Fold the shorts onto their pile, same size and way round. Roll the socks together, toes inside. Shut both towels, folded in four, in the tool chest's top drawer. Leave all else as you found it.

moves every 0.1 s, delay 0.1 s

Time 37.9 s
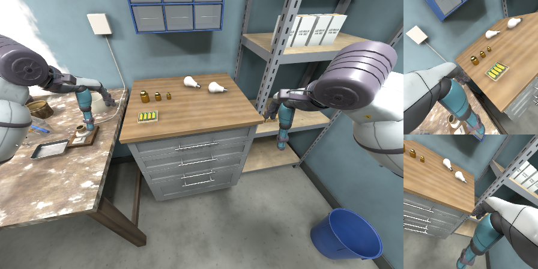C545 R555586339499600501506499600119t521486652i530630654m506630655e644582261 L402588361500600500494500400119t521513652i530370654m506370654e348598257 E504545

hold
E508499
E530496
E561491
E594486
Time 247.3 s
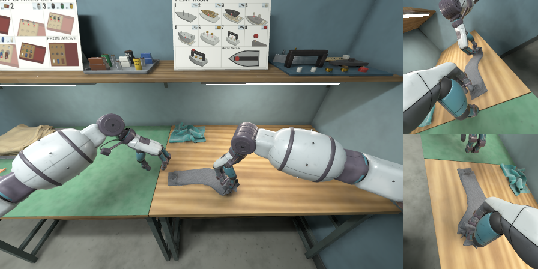C538 R525643346530590469436543564000t523550651i531570654m506567652e627580294 L443635361502600500401502484045t521474653i530409655m506410655e353596271 E500537

R489503511489500488500
R488506511490500489500t501518493
R489506511490500489500m500497499
R489506510489499489500
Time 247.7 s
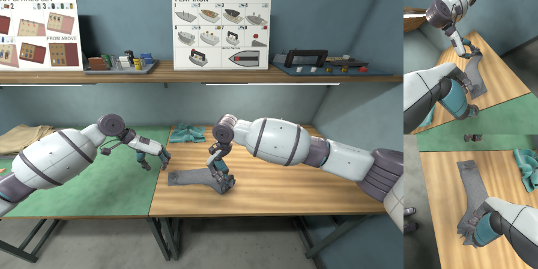C538 R521643350544578455445563555000t523551651i531570654m506567652e611579307 L443635361502600500401502484045t521474653i530409655m506410655e353596271 E500537

R490506510490499490500e463497520
R493507507494500493500e475497513
R496508503497500496500
R499510501
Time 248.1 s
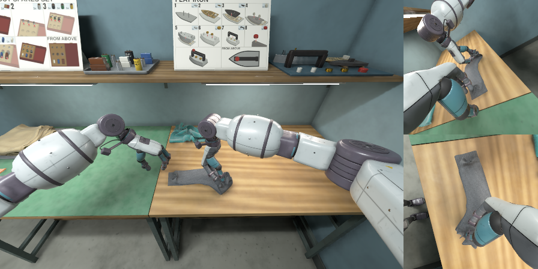C538 R517645354554564445455577545000t523551651i531570654m506566652e597579315 L443635362502600500401502484045t521474653i530409655m506410655e353596271 E500537

R499509501499500499500
R499506501
hold
hold
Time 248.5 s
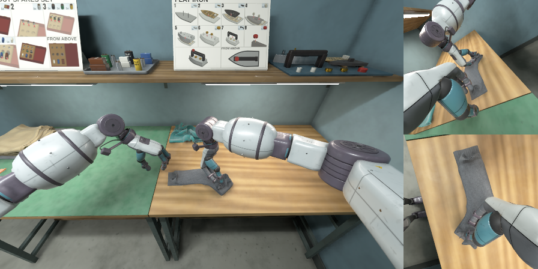C538 R516649354556561444457579543000t523551651i531570654m506566652e593580316 L443635362502600500401502484045t521474653i530409655m506410655e353596271 E500537

hold
hold
hold
hold
hold
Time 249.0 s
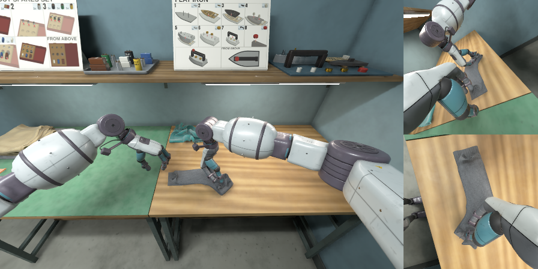C538 R517649355556561444457579543000t523551652i531570654m506566652e594580316 L443635362502600500401502484045t521474653i530409655m506410655e353596271 E500537

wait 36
R500499499i498486495
R501498499t500511496i499491497m500501500
R501498499t499497500i499501499m500508501
R501498500t499487502i500508500m500513502
R501498500t499485502i500509501m500512502
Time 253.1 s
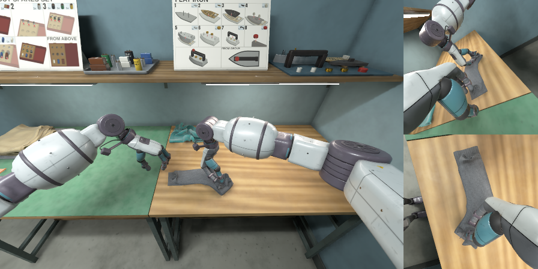C538 R517648354556561444457579544000t522550651i530571654m506568653e594580316 L443635362502600500401502484045t521474653i530409655m506410655e353596271 E500537

R501497499i500508501m500507501
Rt500495500i500503500
R500498500m500502500
R497498503
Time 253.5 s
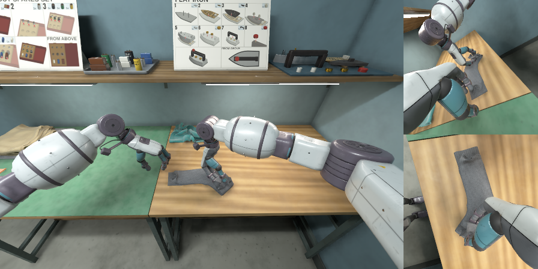C538 R517647354555562444457579544023t521536653i530579654m506579654e595580315 L443635362502600500401502484045t521474653i530409655m506410655e353596271 E500537

R493498506
R492499508m500499500
R492499508m500499500
R492498508
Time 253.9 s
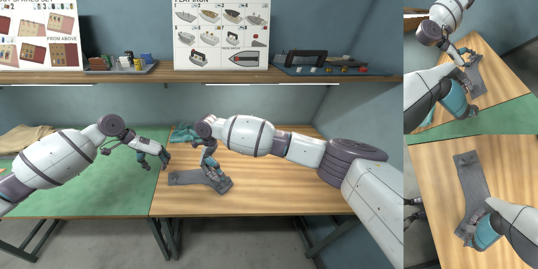C538 R515646356555561444457579543023t521536653i530579654m506580654e592579317 L443635362502600500401502484045t521474653i530409655m506410655e353596271 E500537

R492498507
R493498508
R493498508501499500500t500497500i500503500m500503500
R495494505503499503500t500494500i500506500m500506500
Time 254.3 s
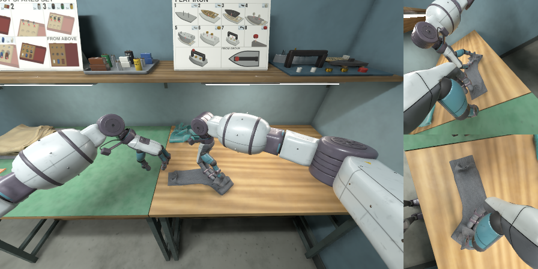C538 R512645360555561444457579543023t521536653i530579654m506579654e587579319 L443635362502600500401502484045t521474653i530409655m506410655e353596271 E500537

R498490502506500505500t500491500i500509500m500510500
R501488500507501506500t500489500i500511500m500511500
R500488500506500507500t500489500i500511500m500511500
R500489500506500507500t500490500i500510500m500510500
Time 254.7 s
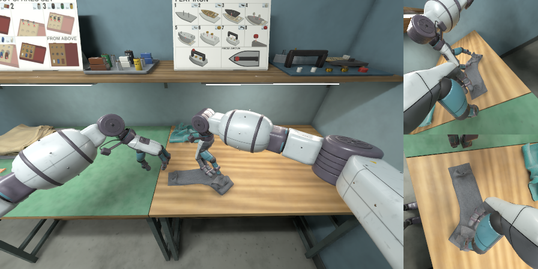C538 R510642361552568449452573549040t521528653i530588654m506589654e591578318 L443635362502600500401502484045t521474653i530409655m506410655e353596271 E500537

R499490500506500506500m500506500e517494494
R500493500504500504500
R500497500
hold
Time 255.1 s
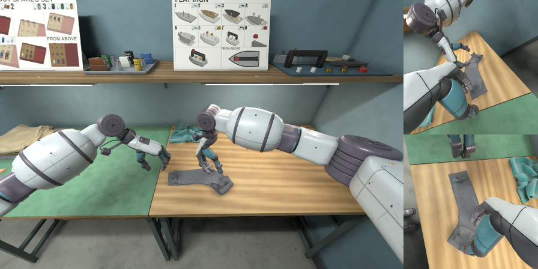C538 R510638362546577455446564554059t521519653i530598654m506598654e597576315 L443635362502600500401502484045t521474653i530409655m506410655e353596271 E500537

hold
R504500497504500505500t500503500i500498500m500498500
R509499493510500510500t500506500i500495500m500495500
R512498490512500512500t500510500i500492500m500492500
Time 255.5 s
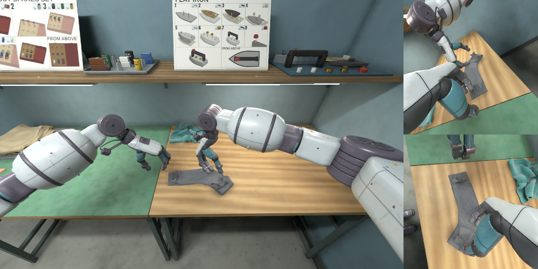C538 R510638361544579457444561556059t521519653i530598654m506598654e600577314 L443636361502600500401502484045t521474653i530409655m506410655e353596270 E500537

R511498490511501512500t500510500i500490500m500490500
R510498491511501512500t500501500i500499500m500499500
R510499492511500512500t501506499i500497499m500499499
R511499492511500511500t500499500i500499500m500498500
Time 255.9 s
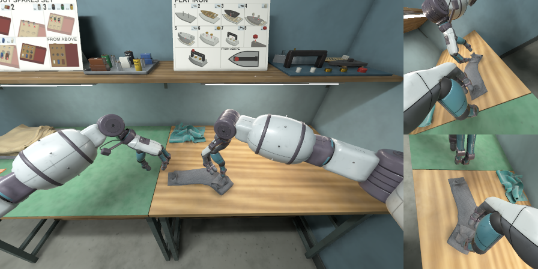C538 R514638358528592472435540565040t521528653i530589654m506589654e616580303 L443635362502600500401502484045t521474653i530409655m506410655e352596271 E500537

R511500491512500512500t500503500i500497500m500496500
R511500490512500512500i500498501m500496501
R511500490511500512500t500501500i500500501m500501500
R510500491511500512500t501507499i500496499m500498499
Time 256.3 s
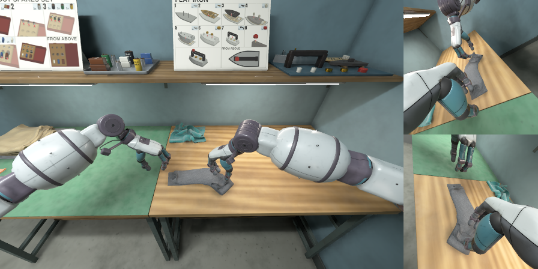C538 R518638355512599489430516570037t521530653i530587654m506587654e631582289 L443636362502600500401503484045t521474653i530409655m506410655e353596271 E500537

R510501491511500512500t500501500i500498500m500499500e528501464
R511501491511500512500t500503500i500496500m500498500
R511502491511500511500t499497501i500501501m500500501
R508507493510500509500i500501500 L500500500
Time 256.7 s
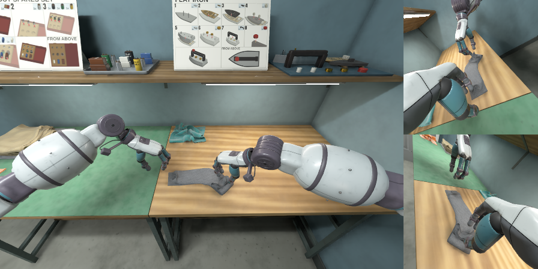C538 R521638352494600506430491570032t522533653i530585654m506586654e643583273 L443636362503600500401503484045t521474653i530409655m506410655e353596271 E500537

R505510495508500508500i500501500
R505513496506500507500
R505513495506500507500
R505513495507500507500
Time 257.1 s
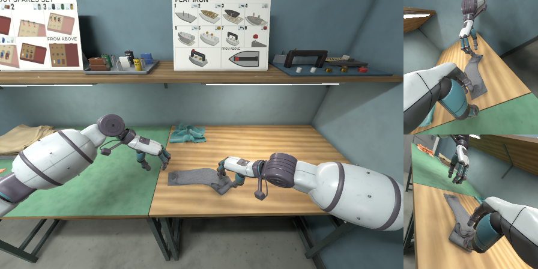C538 R524641350482597519432474568035t521531653i530585655m506586655e649586262 L443636362502600500401502484045t521474653i530409655m506410655e353596271 E500537

R504512495506500506500
R503510497
R501508500501500501500
R499507501
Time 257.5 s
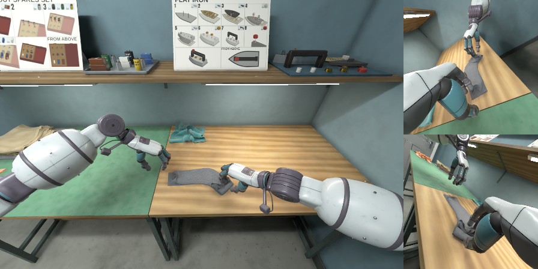C538 R525646348474593526434463566035t521531653i530585655m506586655e651589255 L443635362502600500401502484045t521474653i530409655m506410655e352596271 E500537

R499507501
R499507501
R499507500
R500506500
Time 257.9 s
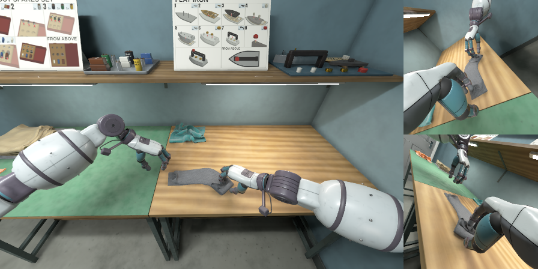C538 R525649349474593526434463566035t521531653i530585655m506586655e650591254 L443636362502600500401502484045t521474653i530409655m506410655e353596271 E500537

R500505501
R500504501
hold
Rt500499500
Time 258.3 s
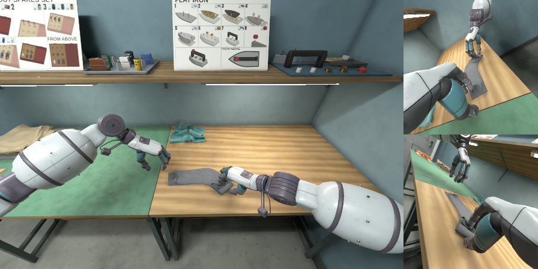C538 R525651349474593526434463565034t521531653i530585655m506586655e650592255 L443636362502600500401502484045t521474653i530409655m506410655e353596271 E500537

hold
Rt500501500i500498500m500498500
R499504501t500499500i500499500m500499500
R498504502t500504499i500497499m500498499
R498504503t501509498i500494498m500496498
R498504503t501509499i500494499m500496499
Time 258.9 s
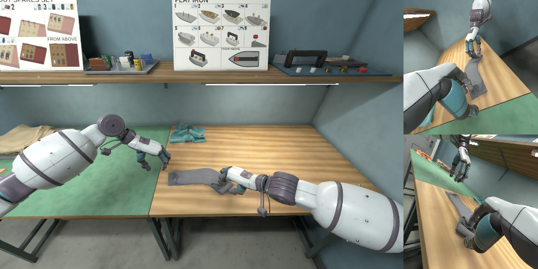C538 R524651349474593526434463566029t521534652i530583654m506584654e650592255 L443636362502600500401502484045t521474653i530409655m506410655e353596271 E500537

R498503502t501510498i500493499m500496499
R498501501t501509498i500494499m500497500
R499500501t501508498i500494498m500496499
R499500501t500506499i500495499
